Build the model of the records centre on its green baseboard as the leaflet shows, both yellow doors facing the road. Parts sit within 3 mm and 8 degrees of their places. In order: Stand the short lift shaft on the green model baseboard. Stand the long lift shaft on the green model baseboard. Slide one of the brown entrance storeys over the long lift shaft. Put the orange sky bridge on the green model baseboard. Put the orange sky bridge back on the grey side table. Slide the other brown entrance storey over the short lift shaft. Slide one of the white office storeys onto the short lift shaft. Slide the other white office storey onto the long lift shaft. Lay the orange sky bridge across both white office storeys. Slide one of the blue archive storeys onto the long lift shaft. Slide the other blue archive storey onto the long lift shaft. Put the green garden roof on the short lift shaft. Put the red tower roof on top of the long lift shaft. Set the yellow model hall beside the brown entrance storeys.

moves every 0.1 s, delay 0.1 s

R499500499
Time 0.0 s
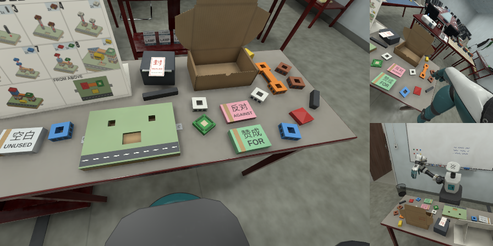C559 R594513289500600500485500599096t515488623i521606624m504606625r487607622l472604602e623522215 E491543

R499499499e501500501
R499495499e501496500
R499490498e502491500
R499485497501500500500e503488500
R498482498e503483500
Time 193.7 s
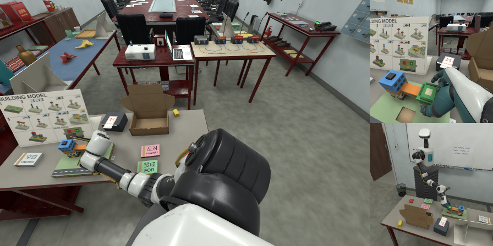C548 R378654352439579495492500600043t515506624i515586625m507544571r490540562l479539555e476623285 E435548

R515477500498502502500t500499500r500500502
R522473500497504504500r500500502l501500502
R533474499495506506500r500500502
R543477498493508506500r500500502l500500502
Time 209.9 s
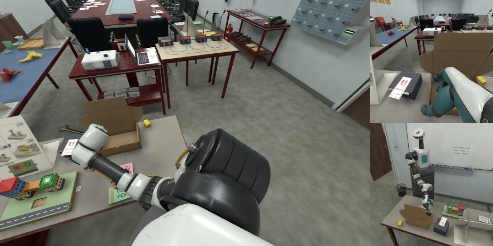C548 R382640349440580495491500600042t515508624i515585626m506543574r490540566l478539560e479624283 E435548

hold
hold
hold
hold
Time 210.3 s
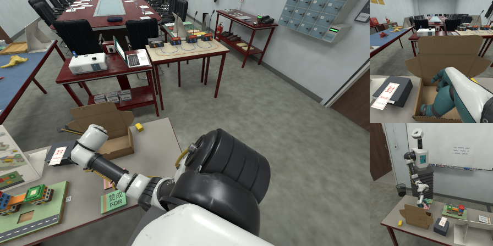C548 R382639348440580495491500600042t515508624i515585626m506543574r490540566l478539560e477624281 E435548

hold
hold
hold
R509502502498501503500
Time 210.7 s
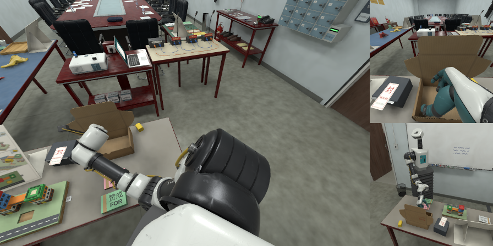C548 R382639349440580495491500600042t515508624i515585626m506543574r490540566l478539560e477624282 E435548

R520505507495502506500
R534509514492503509500
R544510519490503511500
R550511521489502511500
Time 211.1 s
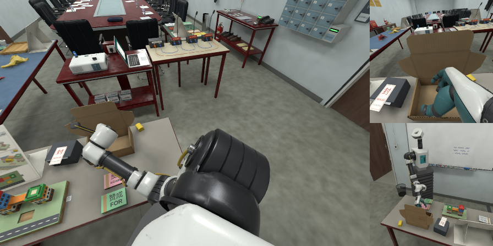C548 R388640351435576492493504600042t515508624i515585626m506543574r490540566l478539560e486627285 E435548

R550511520488500508500
R549511520488499505500
R548512522489498502500
R545513526489497498500
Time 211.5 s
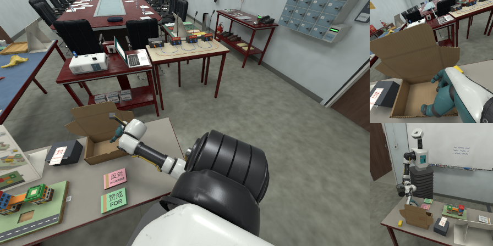C548 R411645361425563481494522597042t515508624i515585626m506543574r490540566l478539560e514628301 E435548

R541514530490495495500
R531513532493493493500
R520512533496491494500
R511510533500488495500
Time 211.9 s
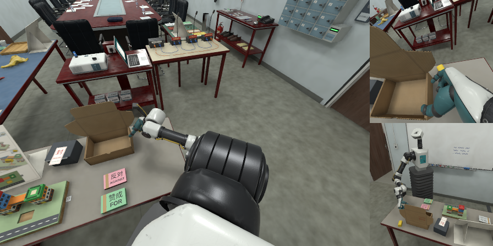C548 R427651373430564467489536593042t515508624i515585626m506543574r490540566l478539560e532615320 E435548

R505508530504486497500
R500507525507486499500
R498507523509486500500
R497507521510486500500
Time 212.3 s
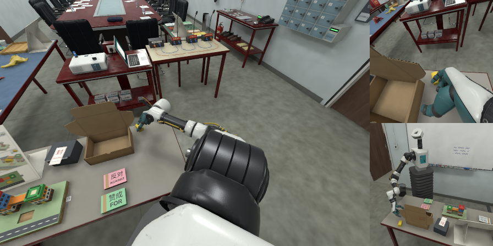C548 R431655385440568457473533590042t515508624i515585626m506543574r490540566l478539560e528609329 E435548

R496507519510487501500
R495507517510488501500
R495509517511488502500
R495511515511489502500
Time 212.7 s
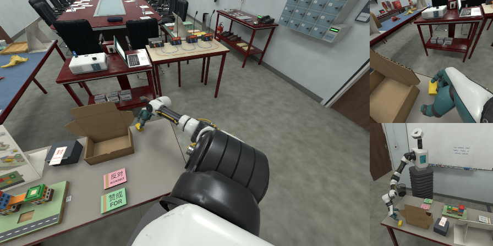C548 R430658394448573456455520587042t515508624i515585626m506543574r490540566l478539560e518608332 E435548

R495512512511489502500
R495514508510491502500
R495516506508493501500
R496514503506495501500
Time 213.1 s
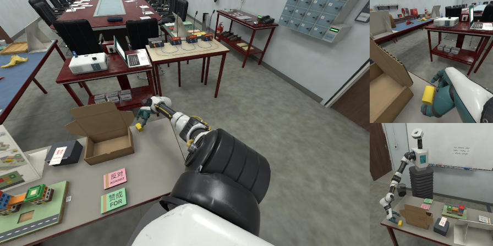C548 R428662400452577459442507581042t515508624i515585626m506543574r490540566l478539560e508605334 E435548

R497510501504497501500
R499506500503498500500
hold
R500501498
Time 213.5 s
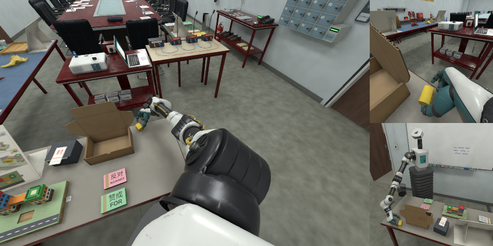C548 R427667401453579461437500578042t515508624i515585626m506543574r490540566l478539560e501603335 E435548

hold
hold
hold
R498507497
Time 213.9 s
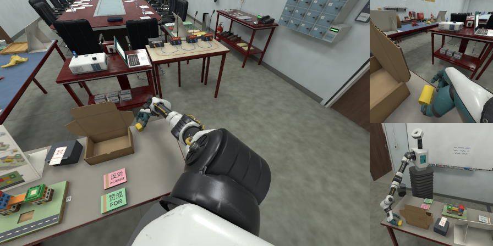C548 R426668401453580462436500577042t515508624i515585626m506543574r490540566l478539560e501603335 E435548

R496514495
R495515496
R498512497
R499506498
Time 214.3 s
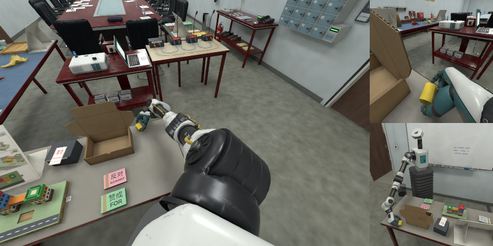C548 R425672400453580462436500577042t515508624i515585626m506543574r490540566l478539560e495601335 E435548

hold
hold
Rt500506500i500495500
Rt500512500i500489500
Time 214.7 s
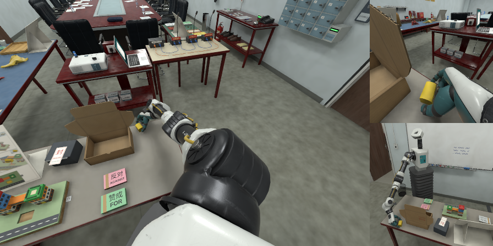C548 R425674400453580462436500577042t515508624i515585626m506543574r490540566l478539560e493599336 E435548

Rt500512500i500489500
Rt500504500i500496500
Rt501516497i501484497m500500497r500500498l501501498
Rt503530492i504470491r500500497
Rt504538488i505463487m500500497r500500497l501500497
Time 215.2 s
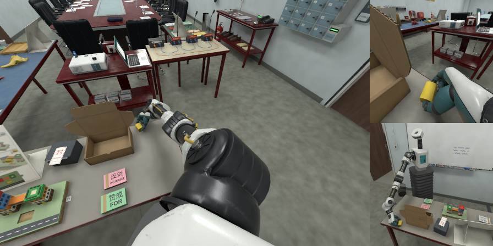C548 R425674400453580462436500577028t515517624i515577625m506544573r490541565l479539559e493600336 E435548

R500493499t504536489m500500497r500500497l501500497
R500485499t504538488i504462487m500500497r500500497
R501480498t503535489i503465488m500500497r500500497l500500498
R500479498t503532491i504469491m500500497r500500497l500500498
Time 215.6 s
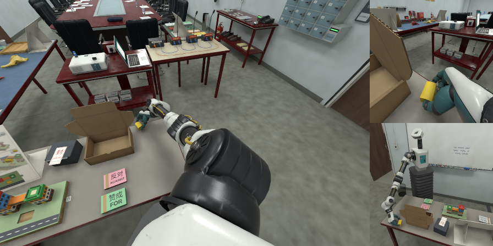C548 R425671400454580462436500577027t515518624i515576625m506544569r490540562l479540555e497602334 E435548

R500483498t502526493i504474493m500500497l500500498
R500488498t502522495i504478495m500500497r500501497l500501498
Rt501519496i503480496m500500497l500501498
R500498499t501518497i503482497m500501498r500501498
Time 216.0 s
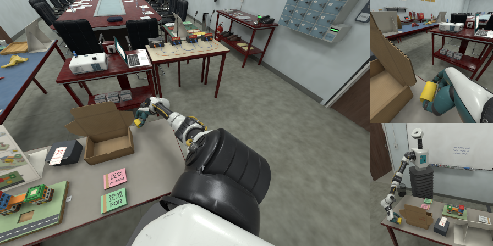C548 R425664400454580462436500577027t515517624i514576625m506544566r490540559l479540553e504605334 E435548

Rm500501498r500501499l500501499
Rt501521496i502480496m500501499r500501499
R501500499500500499500t502525494i503476494r500501499
R505499497499500497500t502526494i503475494r500501499
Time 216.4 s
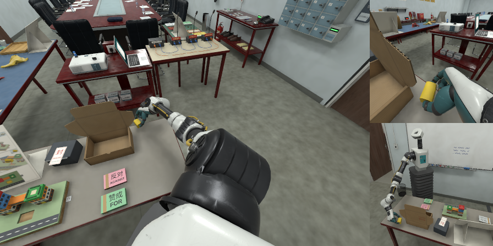C548 R425663400454580462436500577028t514517624i515576625m506545563r490542557l478541551e505605334 E435548

R510499493499501494500
R517499489499503490500t502527493i503474493
R521497486499505487500
R524496485499508486500
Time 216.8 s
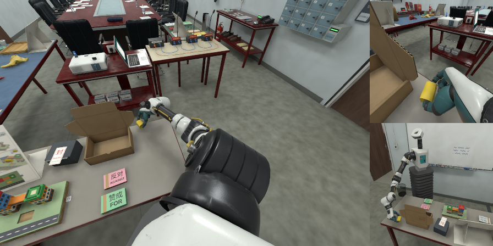C548 R431663397462584462439508579028t514517624i515576625m506545563r490543556l478541551e510607333 E435548

R524496485500510486500
R524497485501511487500
R524497484502513488500t503526494
R524497485504514490500
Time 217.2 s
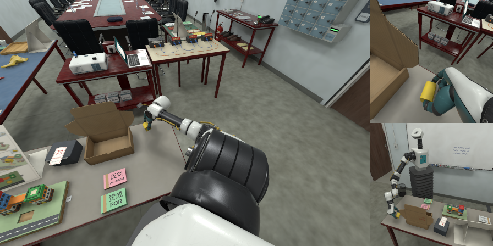C548 R442662391474591468455518587028t514518624i515576625m506545563r490543556l478541551e523610329 E435548

R523496485505515492500t503525494i503475494
R522496486505516493500
R522497486505517495500t502524495i502476495
R521497486505517497500
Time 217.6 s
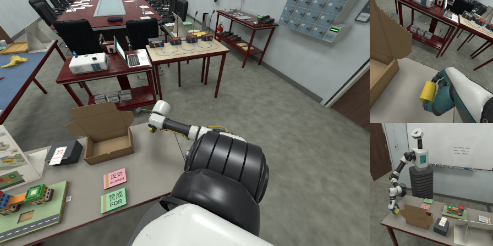C548 R452660386479596480478515596028t515517624i516576626m506545563r490543556l478541551e534610326 E435548

R520497486506516498500
R520497486506516499500
R520497487506517500500t502522495i502478495
R519497487506517501500t502521496i502479495
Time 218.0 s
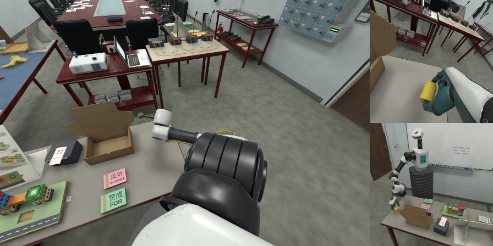C548 R460659381478597493500508600028t515517624i515576626m506545563r490543556l478541551e543611321 E435548

R518497487506517503500t502520496i502480496
R518497487506516504500
R518497488507516504500
R517497488507516505500t501521495i503479495
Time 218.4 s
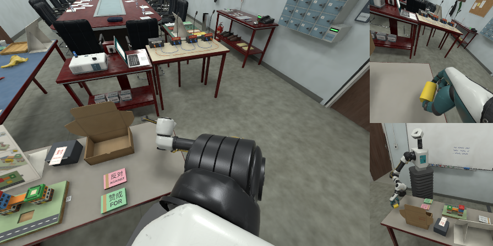C548 R468657377473596508524499597028t515517624i514576626m506545563r490543556l478541551e549612315 E435548

R516497488506516506500
R516498488506516506500
R516498489506515506500t502526494i503476494
R515498489505514506500t502528493i503474493
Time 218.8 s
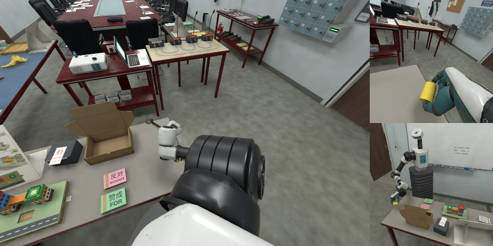C548 R476655372469592526550493586028t515517624i515576625m506545563r490543556l478541551e552615307 E435548

R512498491505512506500t503529493i503473493
R508500493503508504500
R504500496502505503500t503528494i503474493
R502500498t503527494i503475494
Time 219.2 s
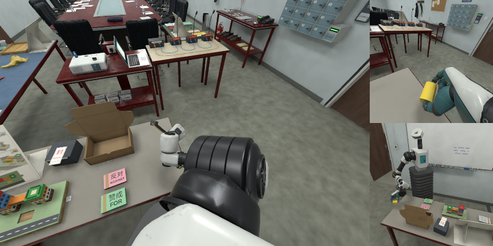C548 R481654370467587536563492578028t514517624i515575625m506545563r490543556l478541551e555616301 E435548

Rt502526494i502476494
Rt502524494i502477494
Rt502524495i502478495
Rt502523495
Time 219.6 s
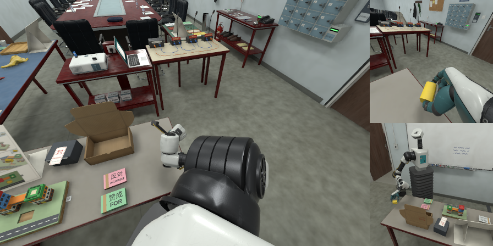C548 R481654369466587537564492577028t515517624i515576625m506545563r490543556l478541551e555616301 E435548

Ri502479495
Rt502522495 B500501500
B502504499
Rt502523495i503478495 B504509497
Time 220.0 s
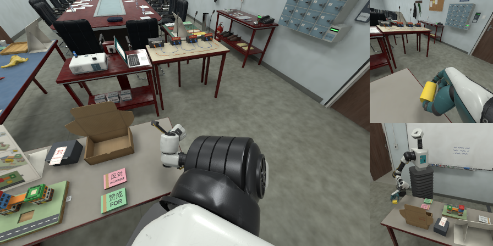C548 R481654369466587537564492577028t515517624i515576625m506545563r490543556l478541551e555616301 E435548

B506514495
Rt502524495i503477495 B508518494
Rt502525495i502476494 B511522492
B513527490
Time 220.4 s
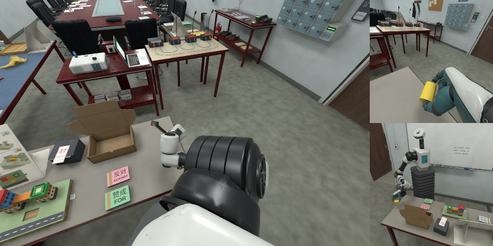C548 R481654369466587537564492577028t515517624i515576625m506545563r490543556l478541551e555616300 E435548

Ri503476494 B515531489
B517535488
B518539487
B520544485
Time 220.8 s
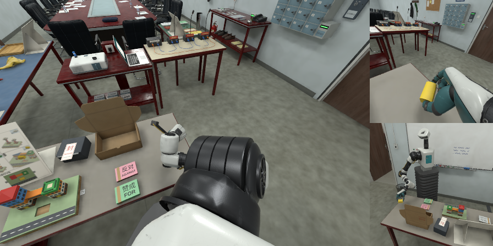C548 R481654369466587537564492577028t515517624i515576625m506545563r490543556l478541551e555616301 E435548

B522547484
B524550483
B525552482
B527556480
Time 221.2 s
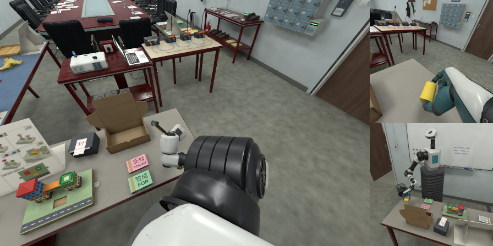C548 R481654369466587537564492577028t515517624i515576625m506545563r490543556l478541551e557616303 E435548

B528558480
B529560480
B530562479
B531564477
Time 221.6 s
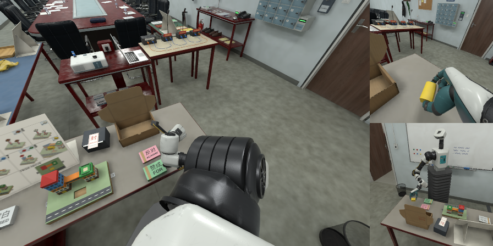C548 R481654369466587537564492577028t515517624i515576625m506545563r490543556l478541551e555616301 E435548

B532566477
B532568477
B533568477
B533568476
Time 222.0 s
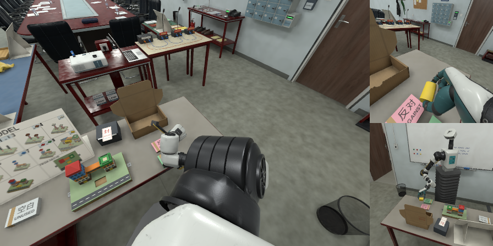C548 R481654369466587537564492577028t515517624i515576625m506545563r490543556l478541551e557616304 E435548

B533568476
B533569476
B533567477
B532566477
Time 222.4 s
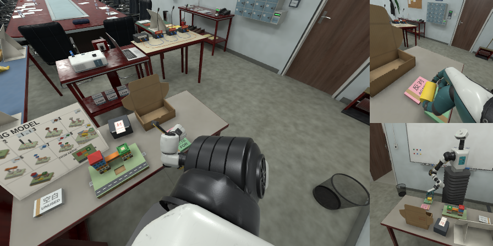C548 R481654370466587537564492577028t515517624i515576625m506545563r490543556l478541551e558616304 E435548

B532566477
B531564478
B530563478
B529561479
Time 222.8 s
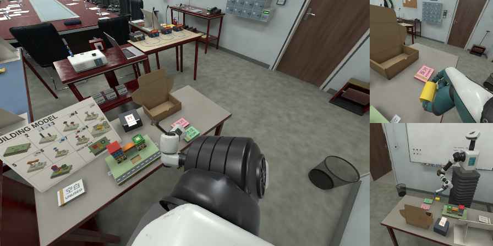C548 R481654370466587537564492577028t515517624i515576625m506545563r490543556l478541551e558616304 E435548

B528559480
B527556481
B526554481
B524550483
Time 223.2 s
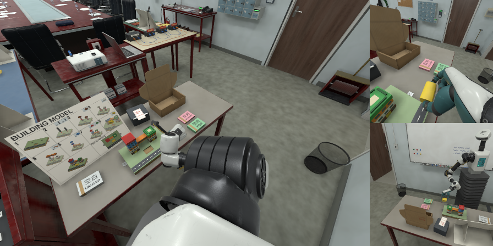C548 R481654370466587537564492577028t515517624i515576625m506545563r490543556l478541551e557616304 E435548

B522546484
B521544485
B519540486
B516535488
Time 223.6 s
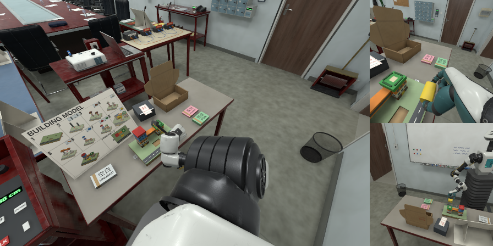C548 R481654370466587537564492577028t515517624i515576625m506545563r490543556l478541551e557616303 E435548

B515532489
Rt503525494 B513527491
B511523492
B509519493
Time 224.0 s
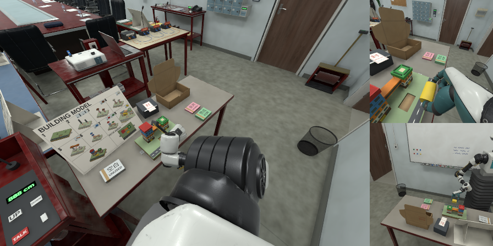C548 R482654370466587537564492577028t515517624i515576625m506545563r490543556l478541551e556616301 E435548

B506514495
B504509497
B502505499
hold
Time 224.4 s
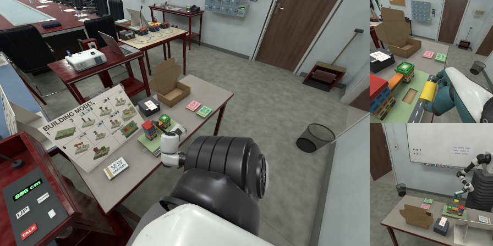C548 R481654370466587537564492577028t515517624i515576625m506545563r490543556l478541551e556616301 E435548

hold
R498501500
R492504505
R485508512501500501500
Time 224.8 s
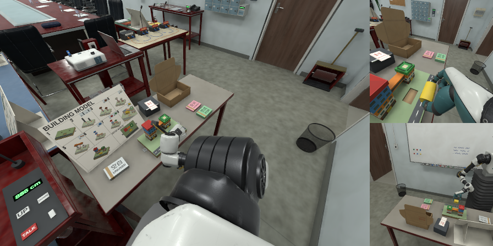C548 R481654370466587537564492577028t515517624i515576625m506545563r490543556l478541551e555616301 E435548

R477514520502501501500
R474518524
R478520519
R486518512500500499500
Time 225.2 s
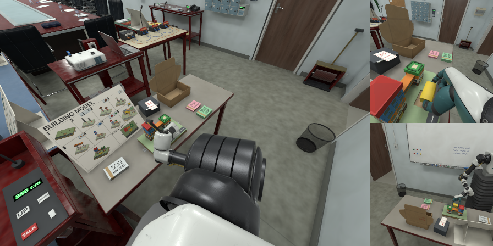C548 R472660379466586538564492576028t515517624i515576625m506545563r490543556l478541551e543622300 E435548

R493512505
R497506501
hold
hold
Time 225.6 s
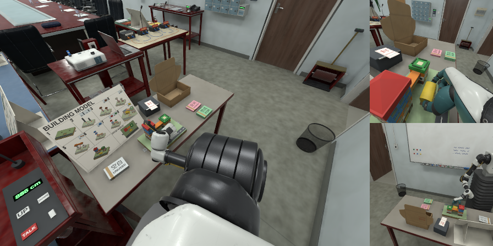C548 R469665381467586538564491576028t515517624i515576625m506545563r490543556l478541551e536625300 E435548

hold
R500502498
R501505497
R501506497
R500504498
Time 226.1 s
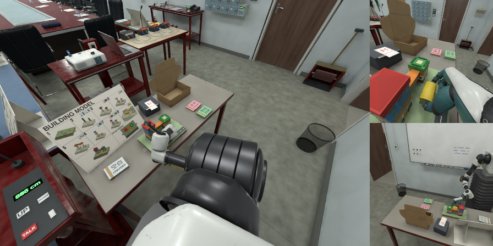C548 R469666380467586538564491576028t515517624i515576625m506545563r490543556l478541551e536625299 E435548

R498502499
R497502499
R496501499
R496501499500501502500
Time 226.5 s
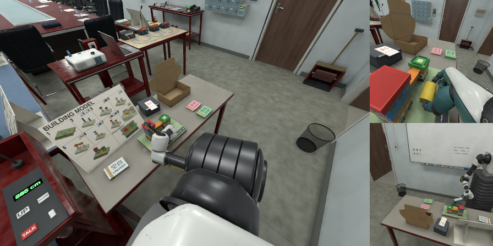C548 R469667380467586538564491576028t515517624i515576625m506545563r490543556l478541551e536626298 E435548

R499502499500501505500
R501503499501500508500
R502503499501499508500
R502504499500500507500
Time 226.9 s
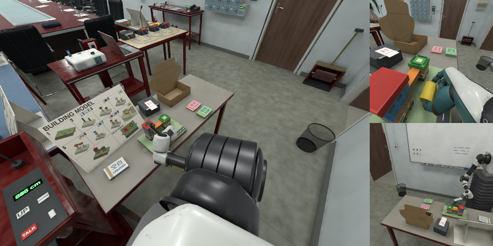C548 R469668380460583539565496576028t515518624i515576625m506545563r490543556l478541551e537625298 E435548

R502504499500500505500
R501504499501500503500
R501504499
R501504499
